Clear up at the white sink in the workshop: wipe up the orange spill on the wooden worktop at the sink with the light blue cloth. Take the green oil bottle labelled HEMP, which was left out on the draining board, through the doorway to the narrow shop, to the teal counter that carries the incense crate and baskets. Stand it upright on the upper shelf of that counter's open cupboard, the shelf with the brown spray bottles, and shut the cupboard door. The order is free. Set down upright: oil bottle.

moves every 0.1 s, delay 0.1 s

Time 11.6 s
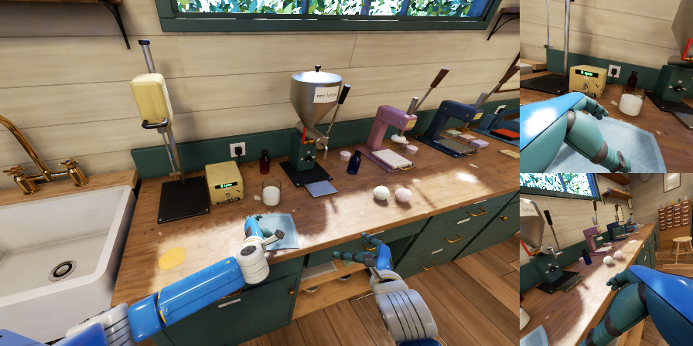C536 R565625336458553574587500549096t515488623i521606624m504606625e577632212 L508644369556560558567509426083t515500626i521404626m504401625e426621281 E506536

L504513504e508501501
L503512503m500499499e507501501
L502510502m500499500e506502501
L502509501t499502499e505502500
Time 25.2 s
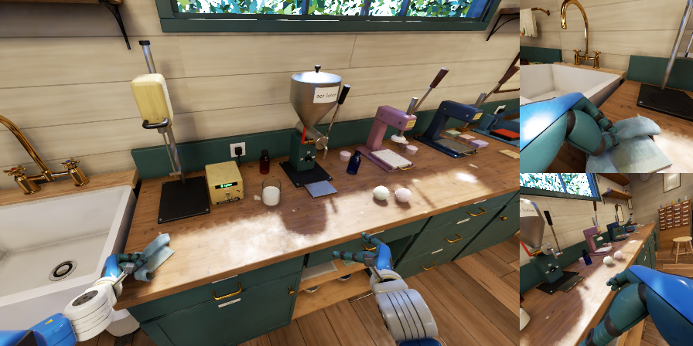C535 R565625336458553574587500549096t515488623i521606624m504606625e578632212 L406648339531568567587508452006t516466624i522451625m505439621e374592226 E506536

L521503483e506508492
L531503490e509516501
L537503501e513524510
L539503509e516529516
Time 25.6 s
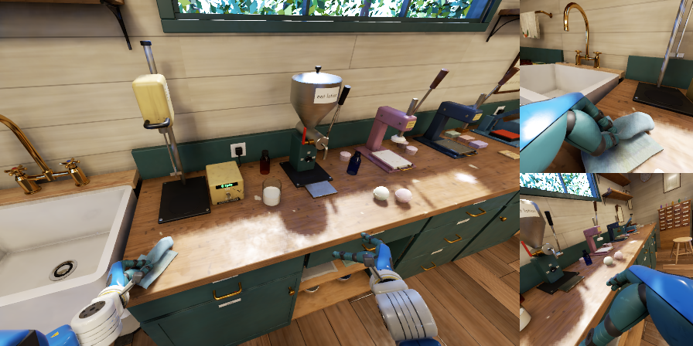C535 R566625337458553574587500549096t515488623i521606624m504606625e578632213 L418648336530568567588509452006t516466624i521451625m505437621e377598226 E506536

L539503512e518529519
L540503512e520529520
L540503511e521528520
L540503511e523527521
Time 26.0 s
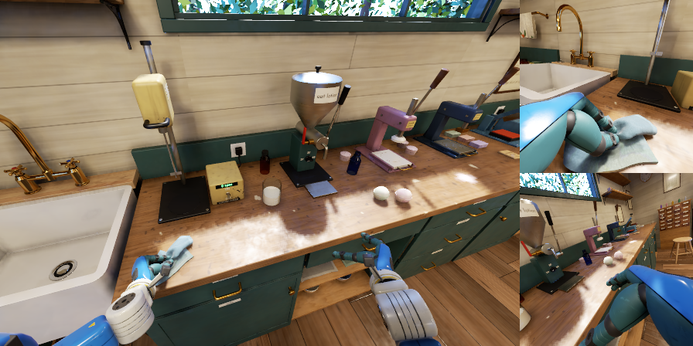C535 R566625336458553574587500549096t515488623i521606624m504606625e578632213 L431648340530568567588509453006t516466624i521451625m505437621e385609234 E506536

L540503512e524525521
L540503512e526523522
L540503512e527522521
L540502512e528521522
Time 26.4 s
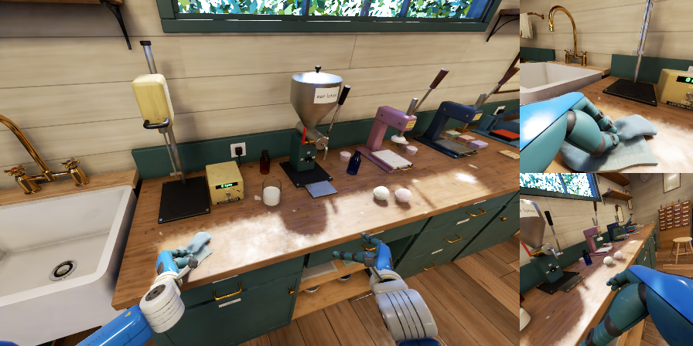C535 R566625336458553574587500549096t515488623i521606624m504606625e578632213 L445648345530568567588508453006t516466624i521451625m505437621e394618242 E506536

L540501512e529519522
L543499513e532518524
L547495515e536517528
L551491517e540515532
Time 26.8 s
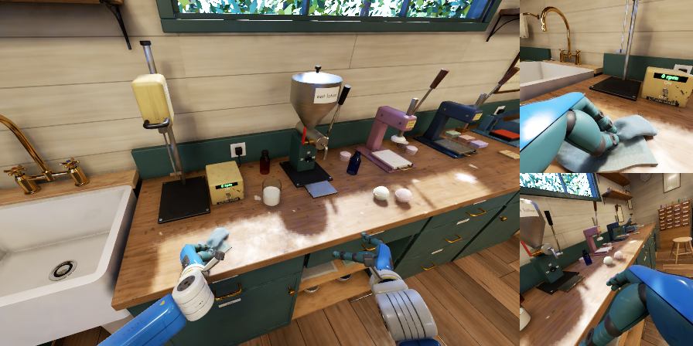C535 R566625336458553574587500549096t515488623i521606624m504606625e578632212 L462648350530568567588508452006t516466624i521451625m505438621e407625251 E506536

L555488518e544512534
L554488518501502499500e543508532
L552490517501504499500e537504528
L548494516502509499500e526500524
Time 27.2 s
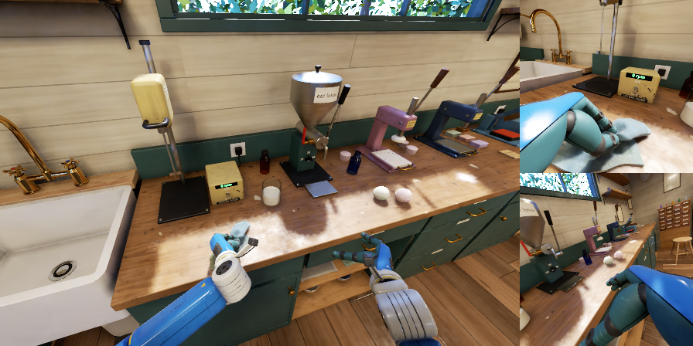C536 R565625336458553574587500549096t515488623i521606624m504606625e578632212 L483644357532567566586508450006t516466624i521451625m505438621e423629264 E506536

L543497515503514498500e513496519
L540501515504518497500e504494516
L538502514504519496500e502493516
L535503513504516497500e504494515
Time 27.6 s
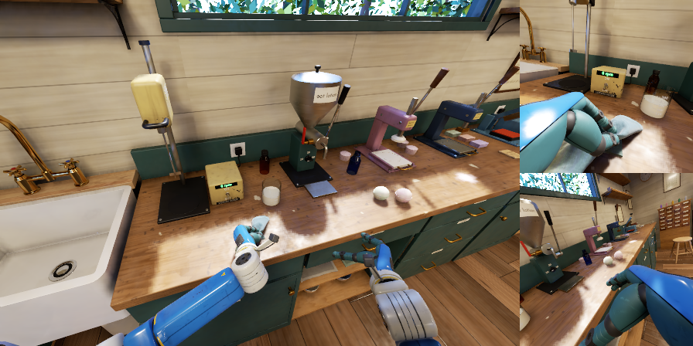C536 R565625336458553574587500549096t515488623i521606624m504606625e578632212 L501644364549563561574508433006t516466624i521451625m505439621e427627272 E506536

L531503511503511498500e510496514
L526503508502506498500
L519502505500503499500
L511501502
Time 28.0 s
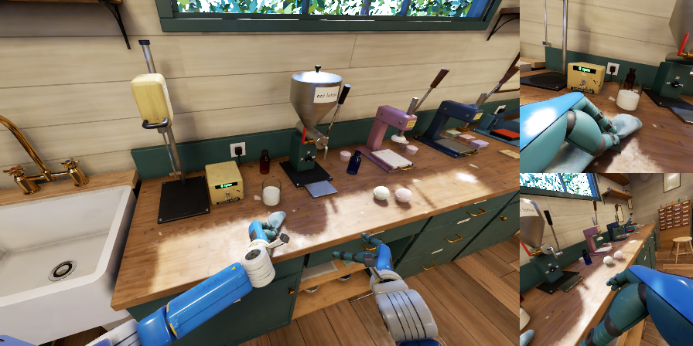C536 R565625336458553574587500549096t515488623i521606624m504606625e577632212 L512646367556560557566508426006t516466624i521451625m505439621e432626276 E506536

L505500501
hold
hold
L499498499
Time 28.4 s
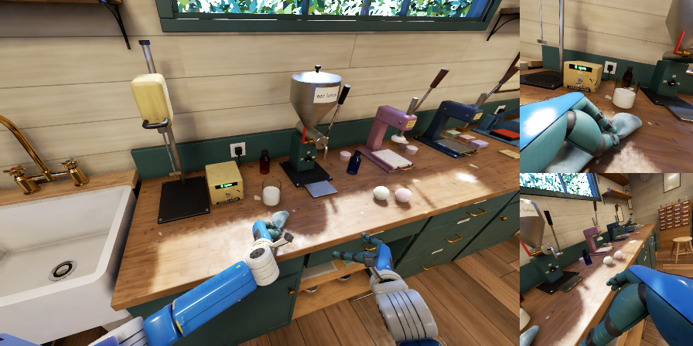C536 R565625336458553574587500549096t515488623i521606624m504606625e578632212 L514646368556561556566508425006t516466624i521451625m505439621e434626277 E506536

hold
hold
Lt503465483m500500501
L499497499t501481494i499508497m500490504
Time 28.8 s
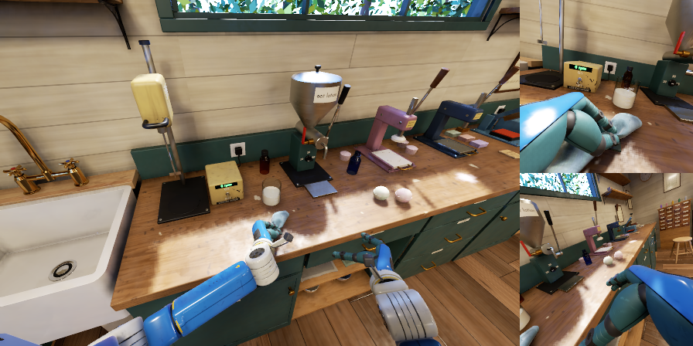C536 R565625336458553574587500549096t515488623i521606624m504606625e578632212 L514646368556561556566508425006t516466624i521451625m505439622e434626276 E506536

L499496499t499517503i501471504m499475506
L499495500t499543500i501451502m499460504
L499494500t499548498i500444498m500466501
L499491498i498463495m500477498
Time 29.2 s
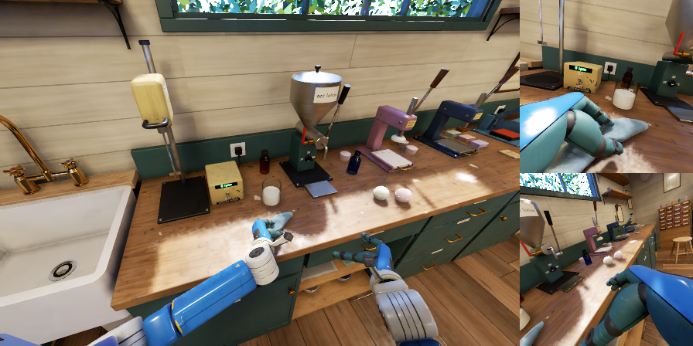C536 R565625336458553574587500549096t515488623i521606624m504606625e578632212 L513644368556561556566508425087t515505625i522404627m504400627e433625277 E506536

L497486496t500514496i499482495
L494479494t500504499i499494498e493497502
L491474492e489497502
L487472490e487497501
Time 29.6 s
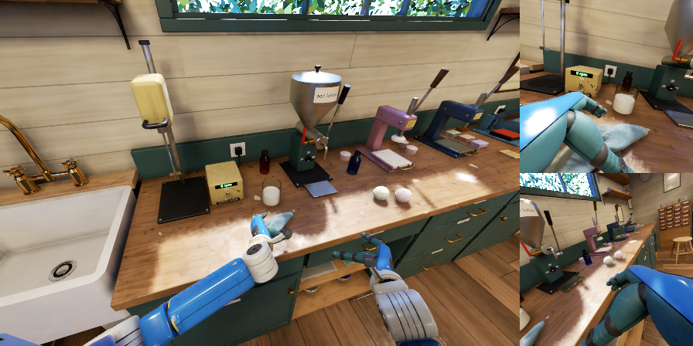C536 R565625336458553574587500549096t515488623i521606624m504606625e577632212 L511636365556561556566508425096t515513623i521395625m504394625e431625277 E506536

L480474487501498498500e484500494
L472476485501497496500e479501488
L464479482501495495500e473502480
L457481480502495494500e469501475
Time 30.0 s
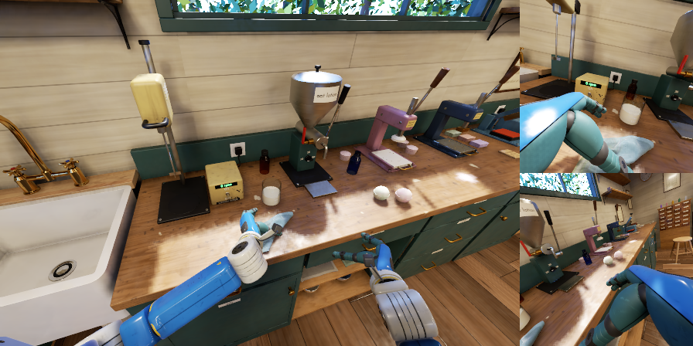C536 R565625336458553574587500549096t515488623i521606624m504606625e577632212 L501627360557558559569506428096t515513623i521395624m504394625e422625272 E506536

L455483479502494494500e468499472
L455483480501494494500e469498472
L462485483501495494500e474497475
L472489487501497496500e480497480
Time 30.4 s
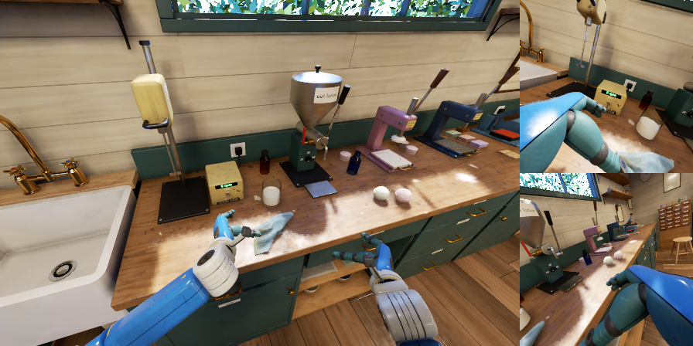C536 R565625336458553574587500549096t515488623i521606624m504606625e578632212 L484621353557552564575501434096t515513623i521395624m504394625e410624261 E506536

L485493493501498498500e489498490
hold
hold
hold
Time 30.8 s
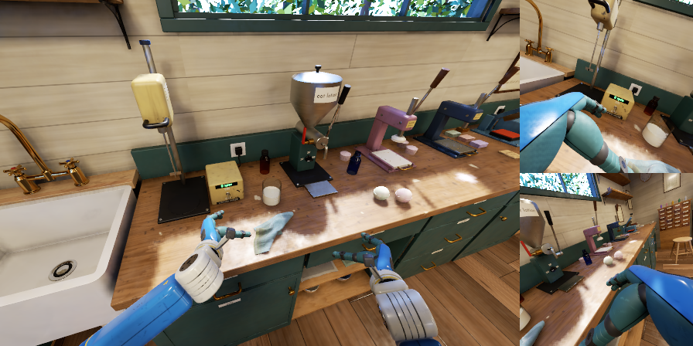C536 R565625336458553574587500549096t515488623i521606624m504606625e578632212 L480619351556550566576500435096t515513623i521395624m504394625e407623259 E506536

hold
B500500502
B500503508
B499507518
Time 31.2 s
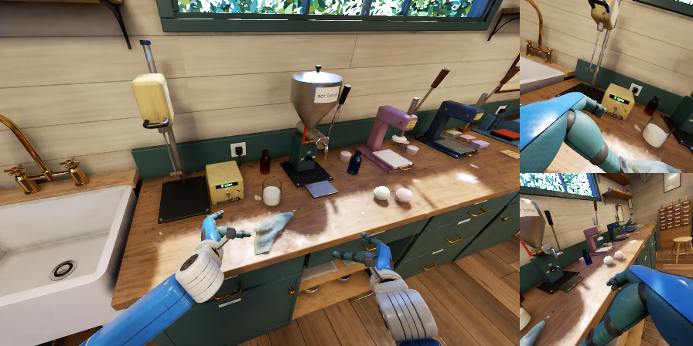C535 R565625336458553574587501549096t515488623i521606624m504606625e577632212 L479619351556550566576500435096t515513623i521395624m504394625e407624260 E506536

B499512528
L496499499 B499516537
B498519546
L496499499 B497522555
